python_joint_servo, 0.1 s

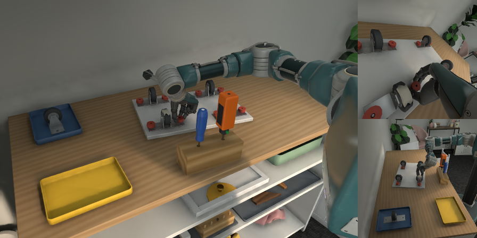R joints 79 53 -87 98 57 -114 147, 526 -327 41, 10 -3 -99, -24 -97 0, 23, tips 16 29 123, 24 66 125, 7 68 125, -10 40 65, -21 39 59. Torso joints 609. Base. Camera 232 443 557, 30 -79 -54, -93 -37 3
arm.servo_j([1.371, 0.927, -1.516, 1.713, 1.003, -1.989, 2.564])
arm.gripper.move(0.023)
arm.move_thumb(0.016, 0.029, 0.123)
arm.move_index(0.024, 0.066, 0.125)
arm.move_middle(0.007, 0.068, 0.125)
arm.move_ring(-0.010, 0.040, 0.065)
arm.move_little(-0.021, 0.039, 0.059)
torso.move(0.609)
base.move(0.000, 0.000, 0.000)

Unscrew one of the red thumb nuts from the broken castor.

arm.servo_j([1.375, 0.928, -1.518, 1.713, 1.003, -1.991, 2.554])
arm.gripper.move(0.008)
arm.move_thumb(0.017, 0.050, 0.116)
arm.move_index(0.022, 0.055, 0.122)
arm.move_middle(0.006, 0.055, 0.120)
arm.move_ring(-0.010, 0.040, 0.063)
arm.move_little(-0.021, 0.039, 0.058)
